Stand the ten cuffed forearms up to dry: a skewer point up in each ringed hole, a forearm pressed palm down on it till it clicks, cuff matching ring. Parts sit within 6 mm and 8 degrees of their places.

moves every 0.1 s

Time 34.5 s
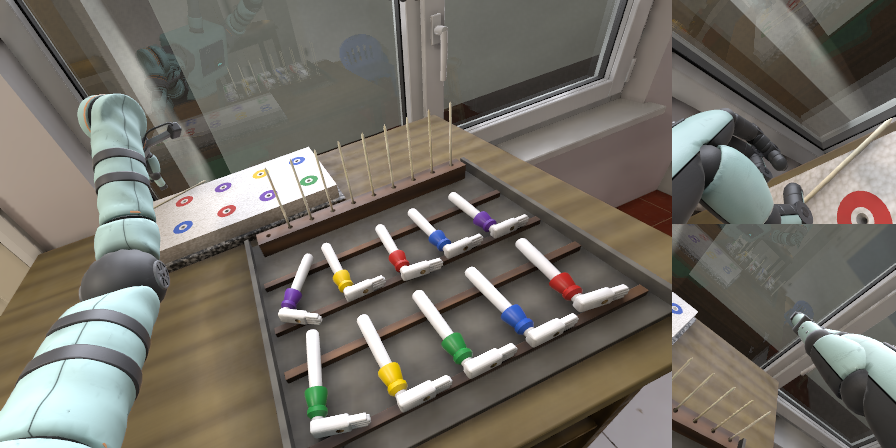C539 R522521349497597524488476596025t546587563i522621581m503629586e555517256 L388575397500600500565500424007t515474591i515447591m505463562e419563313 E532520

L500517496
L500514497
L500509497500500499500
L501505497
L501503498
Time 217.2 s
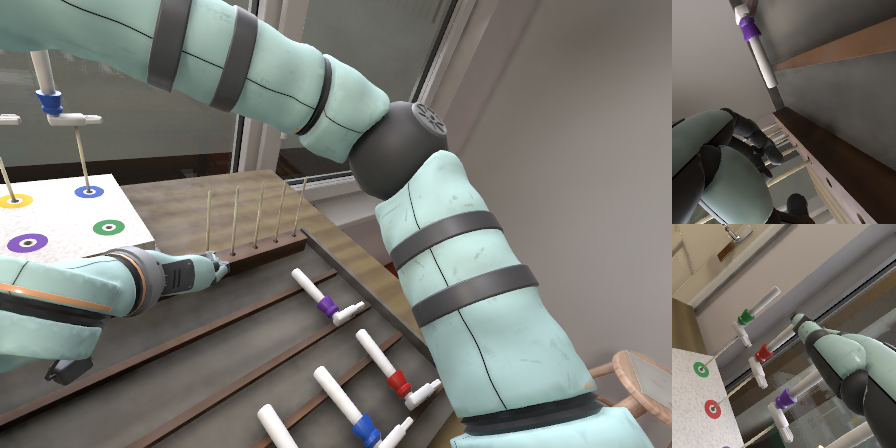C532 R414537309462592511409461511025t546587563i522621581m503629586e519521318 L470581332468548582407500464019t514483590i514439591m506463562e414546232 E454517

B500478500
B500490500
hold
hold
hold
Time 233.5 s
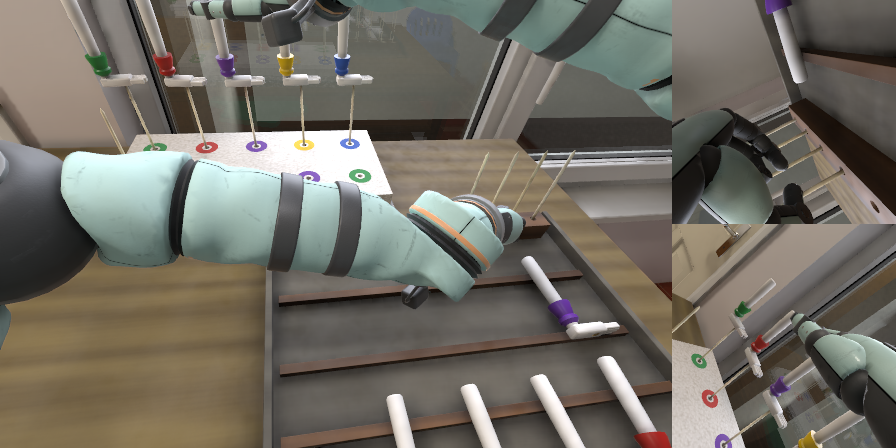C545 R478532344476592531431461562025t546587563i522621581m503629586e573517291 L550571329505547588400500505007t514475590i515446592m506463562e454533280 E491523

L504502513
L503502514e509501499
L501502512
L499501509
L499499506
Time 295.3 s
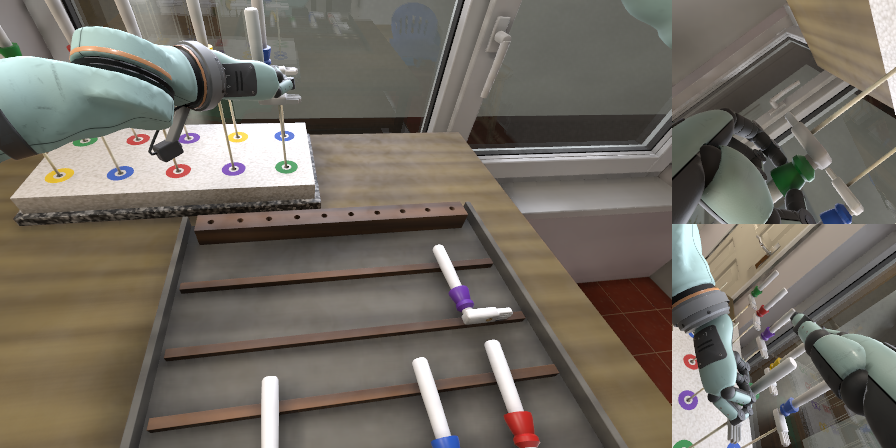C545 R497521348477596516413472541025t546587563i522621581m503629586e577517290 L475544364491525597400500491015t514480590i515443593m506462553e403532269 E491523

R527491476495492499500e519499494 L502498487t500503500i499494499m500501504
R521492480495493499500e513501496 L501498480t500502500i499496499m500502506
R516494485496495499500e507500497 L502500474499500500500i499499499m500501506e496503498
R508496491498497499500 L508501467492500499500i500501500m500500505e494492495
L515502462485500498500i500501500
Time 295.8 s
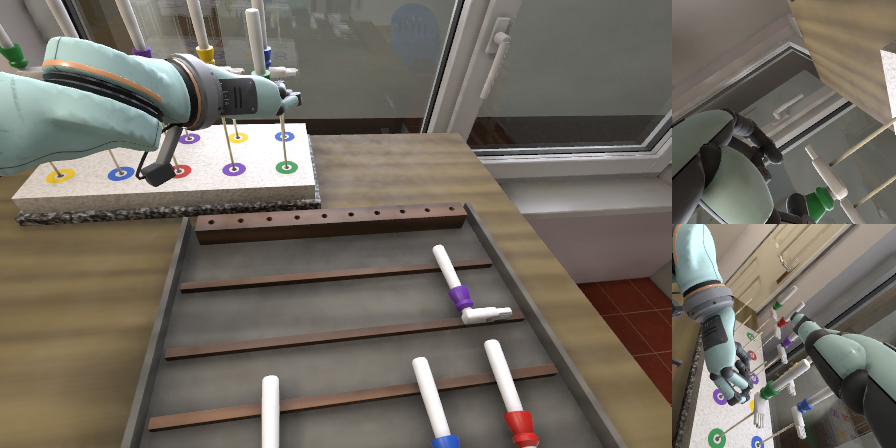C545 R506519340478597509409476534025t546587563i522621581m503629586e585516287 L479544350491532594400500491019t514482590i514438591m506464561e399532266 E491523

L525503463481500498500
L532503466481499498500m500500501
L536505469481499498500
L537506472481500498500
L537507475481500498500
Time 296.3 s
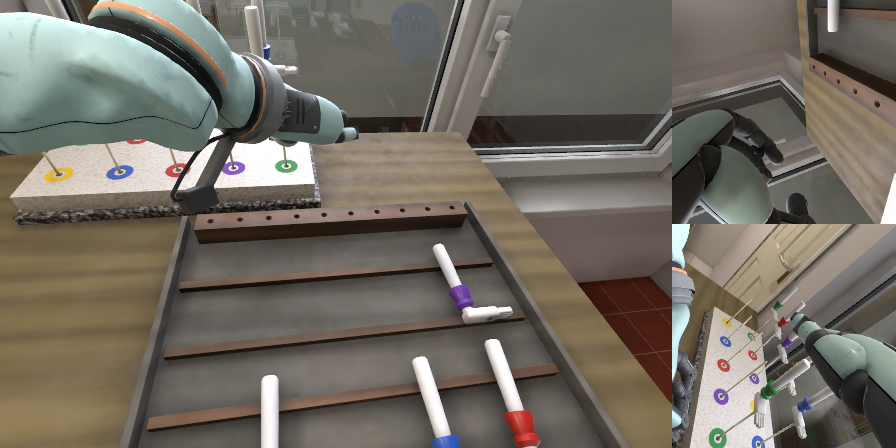C545 R505519340478597509409476534025t546587563i522621581m503629586e585516287 L497549333492563577401501489019t514482590i514439591m506464562e408522269 E491523

L538508476481499497500
R500499499 L539507476481499497500
L539508476481500498500
L538509477481500498500
L538510478482500497500
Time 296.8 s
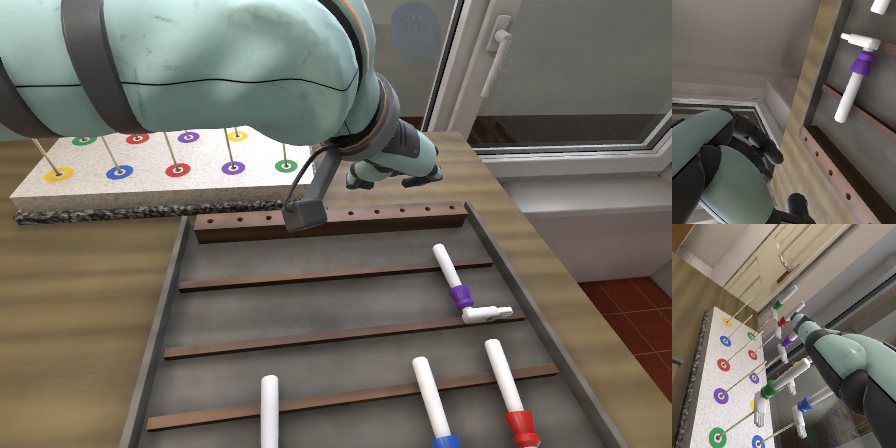C545 R506519340478597509409476534025t546587563i522621581m503629586e585516287 L518555319494587549401500487019t514482590i514439591m506464562e426517275 E491523

L538511479482500497500
L537513480482499498500e536507507
L536515480482499498500e536510506
L535518480482500497500e533517506
L530523483483500497500
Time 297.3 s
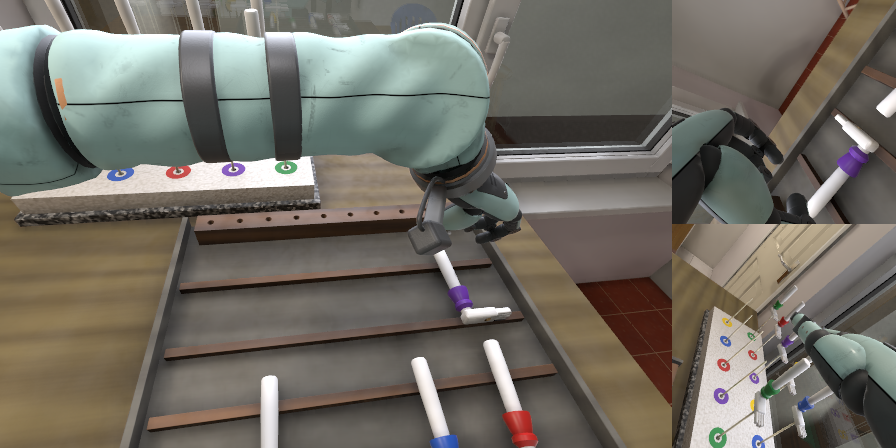C545 R505519340478597509409476534025t546587563i522621581m503629586e585516287 L539565308497599515401500486019t514482590i514439591m506464562e445522279 E491523

L524525488485499497500
L513525493489499498500
L504521496493500499500
L500511497
hold
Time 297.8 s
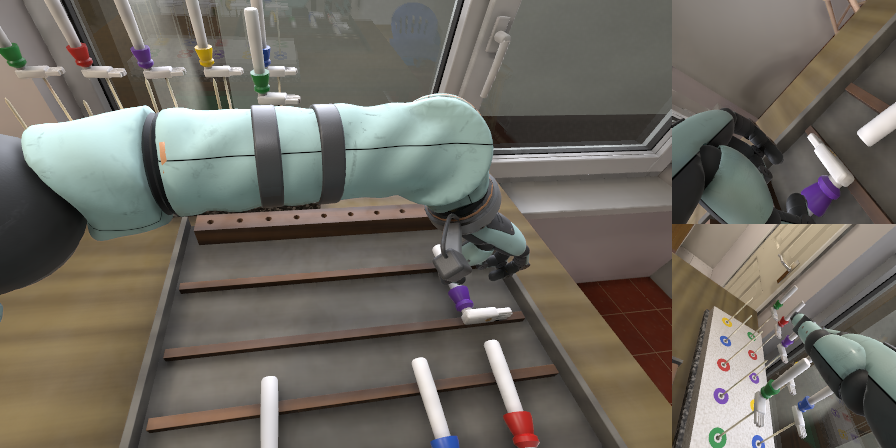C545 R505519340478597509409476534025t546587563i522621581m503629586e585516287 L544576304499600500401499486019t514482590i514439591m506464562e452531280 E491523

L499499499
hold
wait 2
R498498498 L498498499
L497497499
R498498498
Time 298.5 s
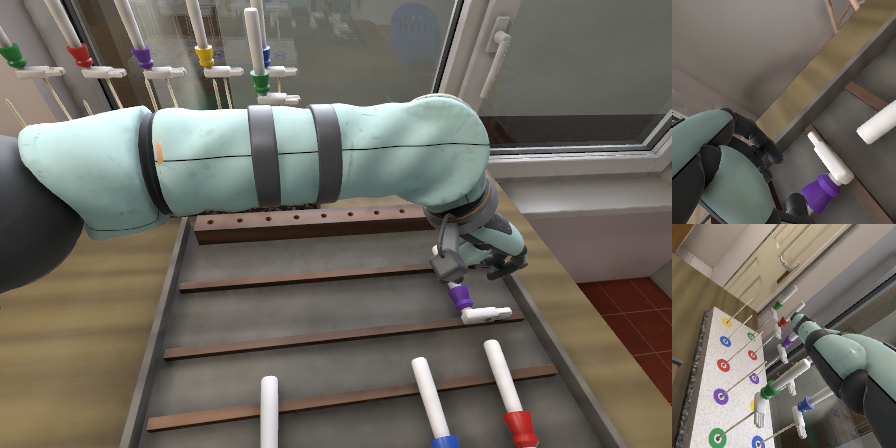C545 R505519340478597509409476534025t546587563i522621581m503629586e584516287 L544576305499600500401499486019t514482590i514439591m506464562e451531280 E491523

hold
hold
L500511499500500499500
L501522499
L500522499
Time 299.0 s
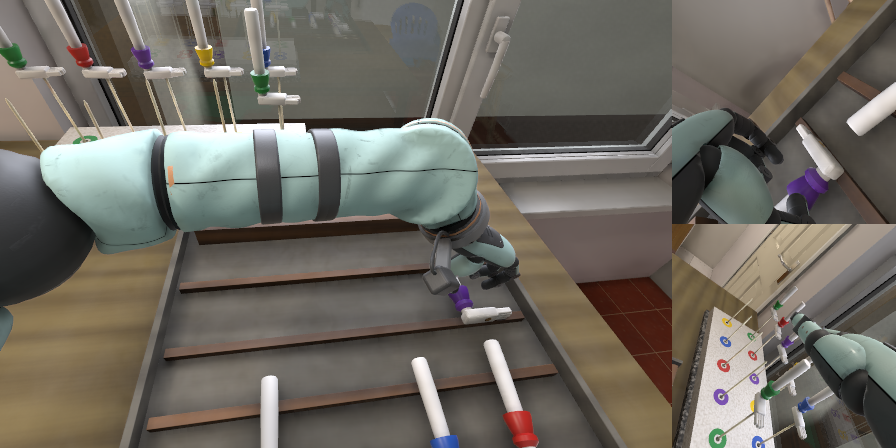C545 R505519340478597509409476534025t546587563i522621581m503629586e584516287 L544583305500600500401500486019t514482590i514439591m506464562e451535281 E491523

L499516499
L499511498
L500507498
hold
L499500499
hold
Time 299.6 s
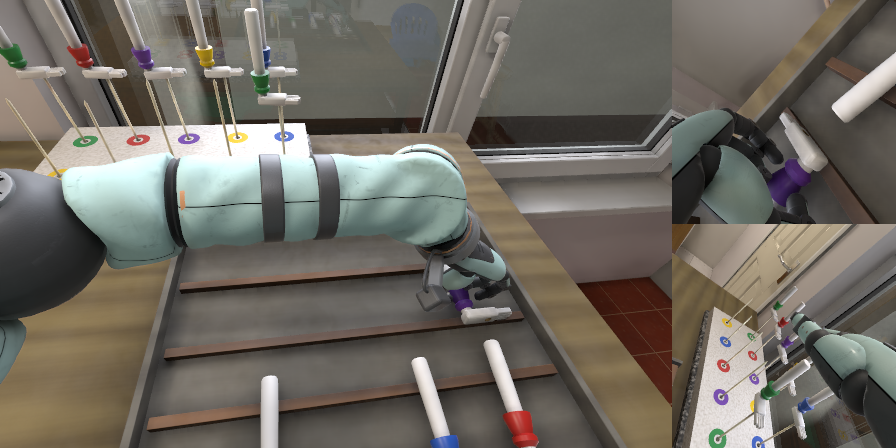C545 R505519340478597509409476534025t546587563i522621581m503629586e584516288 L545588305500600500401500486018t514482590i514439591m506464561e452539281 E491523

Lm499500502
Lt500497500i500503500
Lt500495500i500505500m500500501
hold
Lt500502500i501505500
Lt500502500i501505500
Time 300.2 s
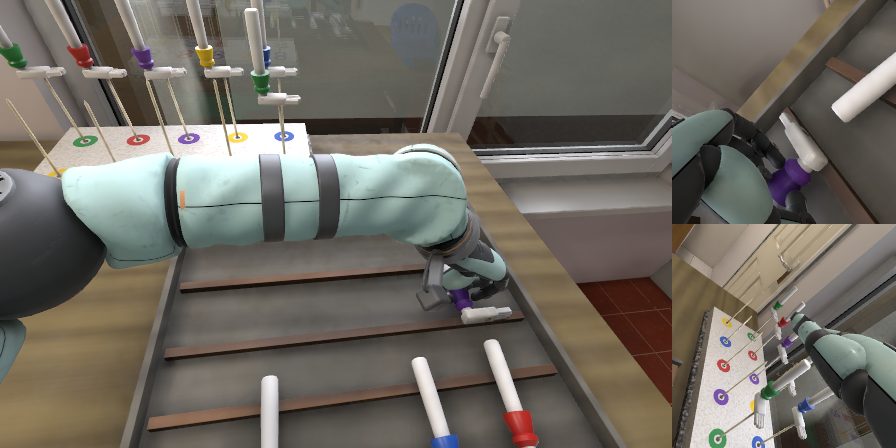C545 R505519340478597509409476534025t546587563i522621581m503629586e584516288 L545587305500600500401500486014t514481590i515445591m505464561e452539281 E491523

Li501505500
Li500505500
Li500503500
Lt500497499i500502498
Lt500493498i501504497m500500498
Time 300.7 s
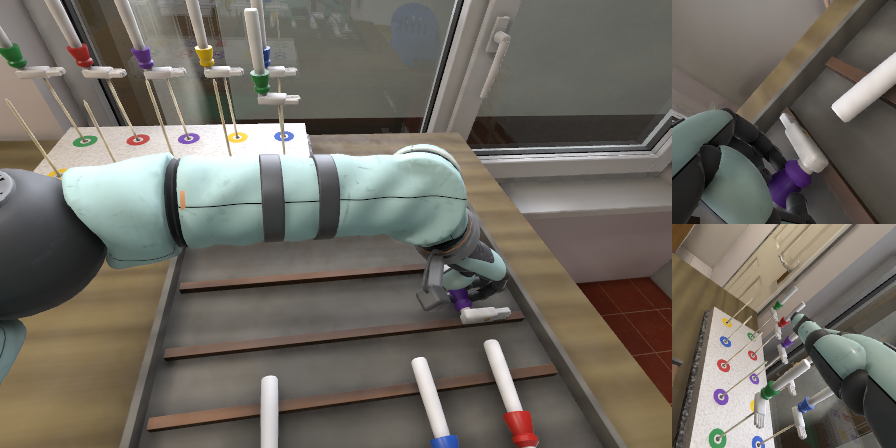C545 R505519340478597509409476534025t546587563i522621581m503629586e584516287 L545588305500600500401500486012t514481590i515449591m505464561e452539281 E491523

Lt500491497i501507496m500500497
Lt500493498
Lm500500497
hold
Lm500500497
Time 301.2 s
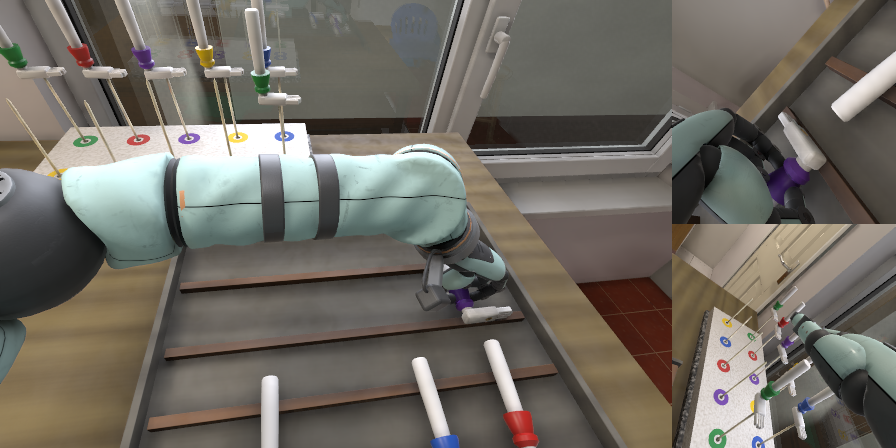C545 R505519340478597509409476534025t546587563i522621581m503629586e584516288 L544588305500600500401500486009t514477590i515448591m505463557e452539281 E491523

L499497499
L499485499
L497472499501500500500m500499498e499484499
L486465500507500501500e487475498
R499498498500500500500 L472465502514500502500e473472497
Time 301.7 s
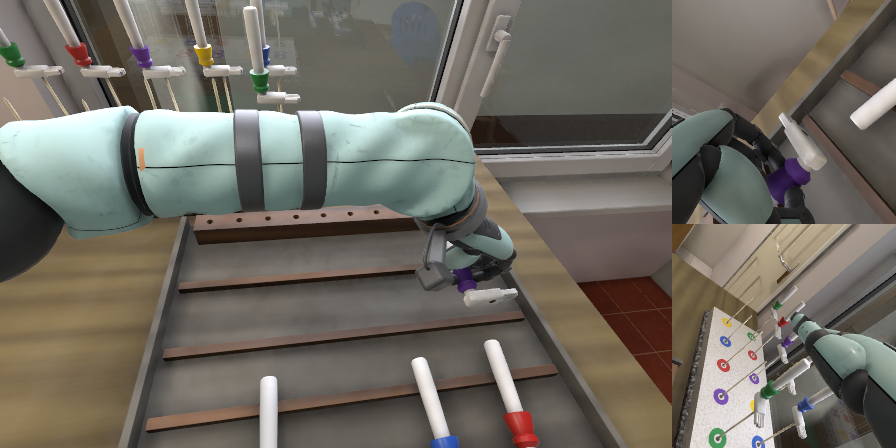C545 R505519340477597509409476534025t546587563i522621581m503629586e584516287 L540576306499600508401500486009t514477591i515448592m505463554e448531280 E491523

L461471506517500502500e463474495
L455478509518500503500e459480493
L454481511518500503500
L454482512518500503500
L454483514518500503500
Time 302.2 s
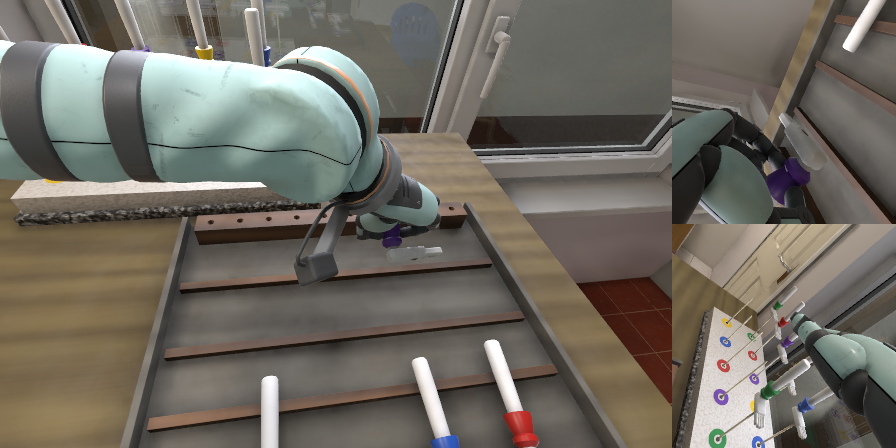C545 R505519340477597508409476534025t546587563i522621581m503629586e584516287 L516565313495591542401501486009t514477591i515448592m505463553e426520276 E491523

L455482515518499503500
L456482516518499503500
R497498499 L457482518518500504500
R488498503501503500500 L458481519518500504500
R478498508503506500500 L460480520518500503500
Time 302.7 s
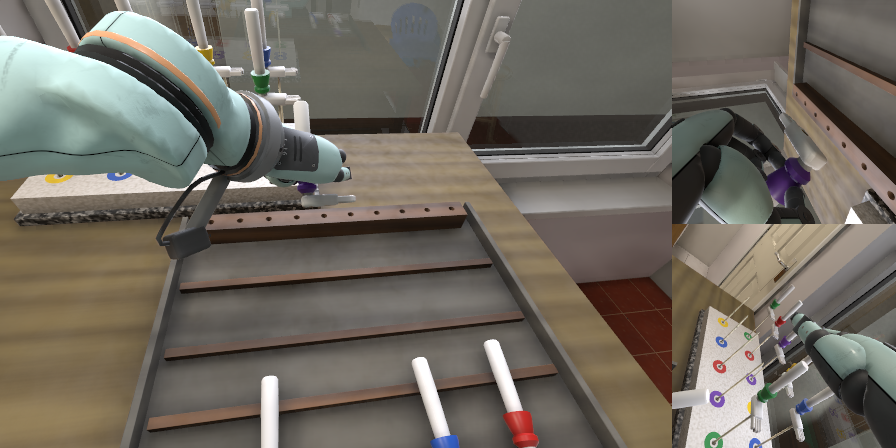C545 R502519342478597510410476537025t546587563i522621581m503629586e583516288 L492554324490571570401500486009t514477591i515448592m505463553e406519267 E491523

R468497512504508501500 L461479522518499503500
R461495515504509501500 L462478523518499503500
R457493517505511501500 L464478524519500503500e480506486
R456491517506511501500e455488501 L466477525519500503500
R456491517506511501500e450490499 L468477526518500503500
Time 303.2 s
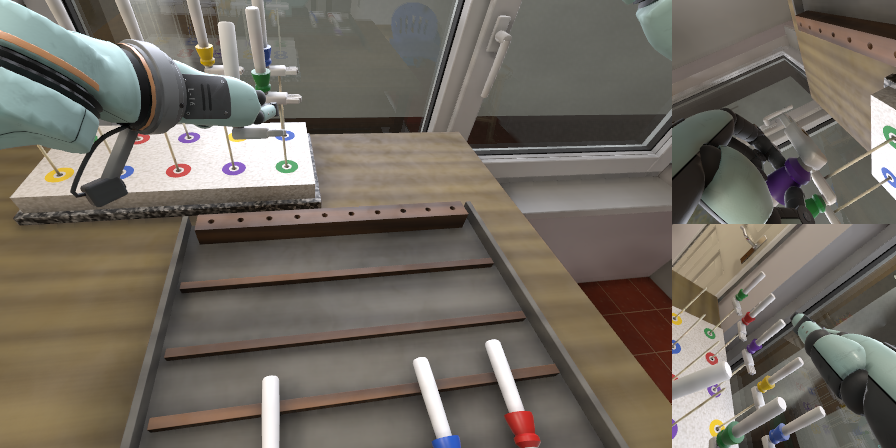C545 R480516352480595522419471551025t546587563i522621581m503629586e564511290 L472541339487542590401500486009t514477591i515448592m505463553e394522259 E491523

R456491517506512501500 L469476528518500502500
R456495517506512501500 L471476530519500502500
R457499517506511501500 L474477532519499503500
R465507514506510501500 L479481533517499503500
R475515509506509501500 L484489530515500502500
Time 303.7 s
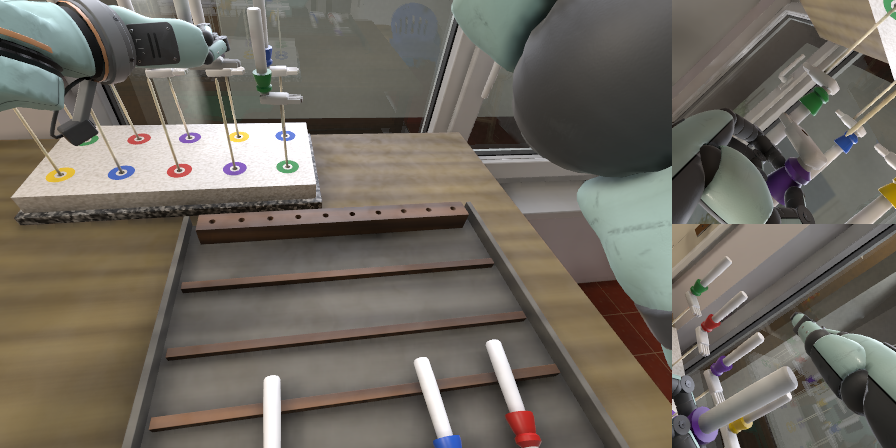C545 R458517362484593534431465563025t546587563i522621581m503629586e534510286 L457529357485509598401500485009t514477591i515448592m505463553e391528258 E491523

R487518505504506501500 L492503519511500501500
R496517501503504501500 L498513508507500501500
R500510498 L501510502
R502503497
L501498498501499500500
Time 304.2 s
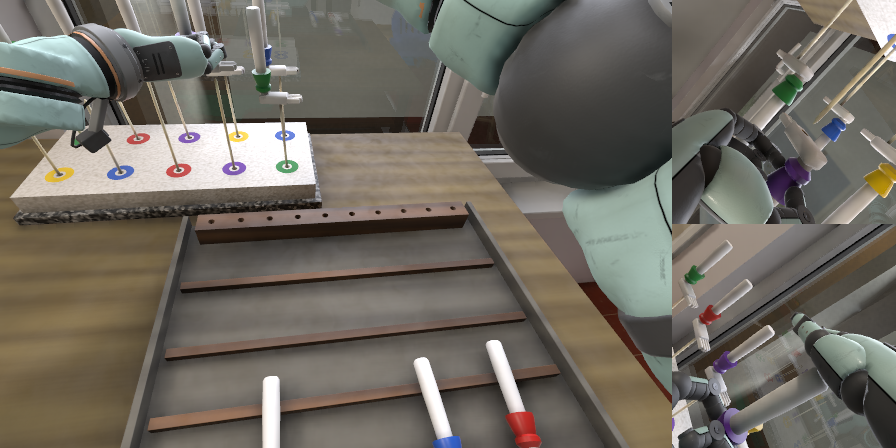C545 R455523363485591538435462566025t546587563i522621581m503629586e532513286 L455533361486501599401500486009t514477591i515448592m505463553e391537260 E491523

hold
hold
hold
hold
R503498497 L503498499
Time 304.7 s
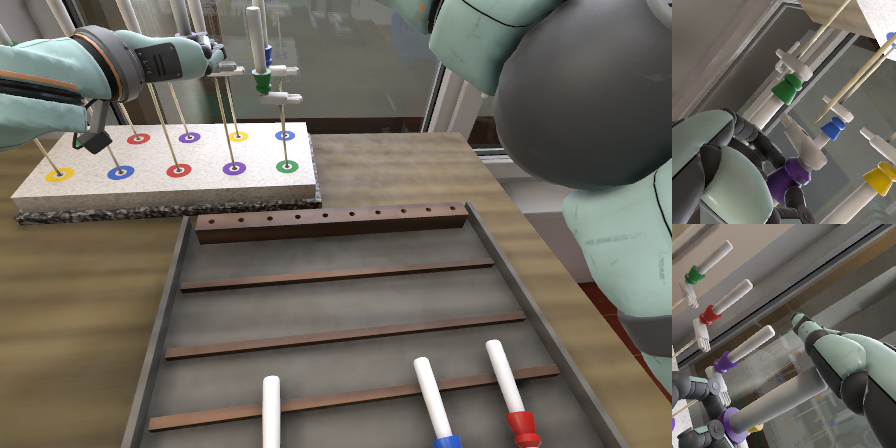C545 R455523363485591538434462565025t546587563i522621581m503629586e532513286 L455533361485500599401500485009t514477591i515448592m505463553e391538260 E491523

R505498497 L504498499
R505499497 L504498499
hold
hold
hold
R497507501 L500501499499500501500
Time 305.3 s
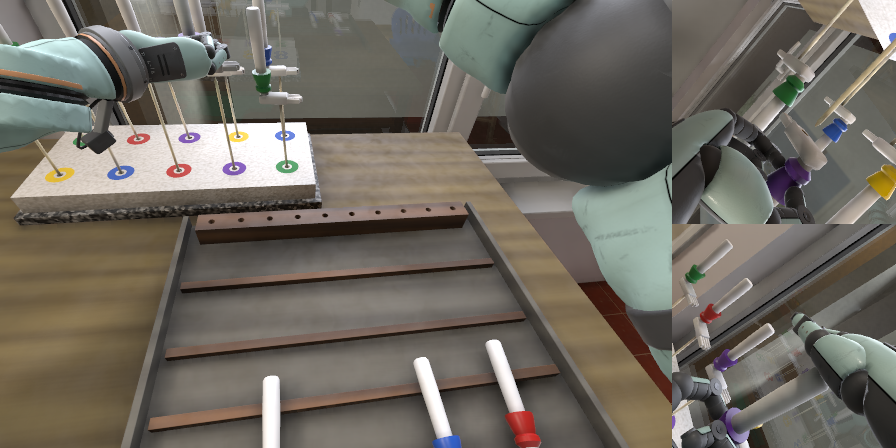C545 R456524363485591538435462565025t546587563i522621581m503629586e534513287 L456533361485500599401500485009t514477591i515448592m505463553e391538261 E491523

R493515504 L499504500498499501500
R494516503 L499505500
R498513501 L501505499
R501510499 L502505499
R503510498 L502504498
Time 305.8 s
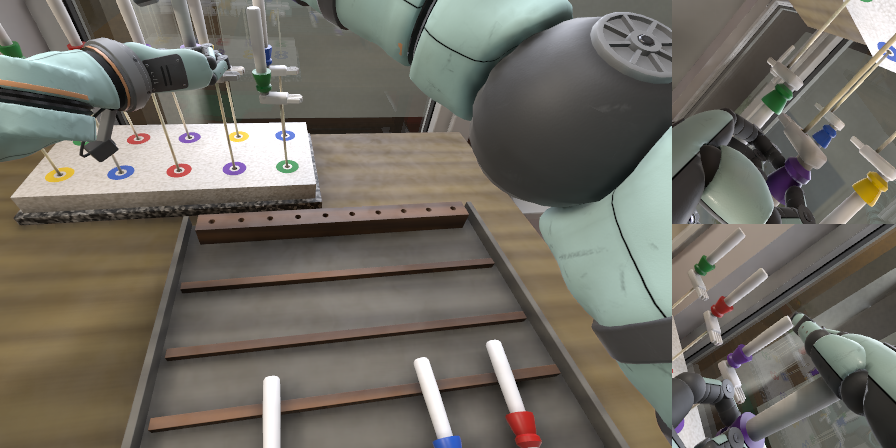C545 R453531365485591538434462565025t546587563i522621581m503629586e531517288 L456537362484502599401499484009t515477591i515448592m505463553e391540261 E491523

R503510498e502503502 L501504498
R502512498e502504502 L501506499t498496497i501508497m500500499
R502513499 L501507500
R502514500 L501507500
R502511500 L501504499
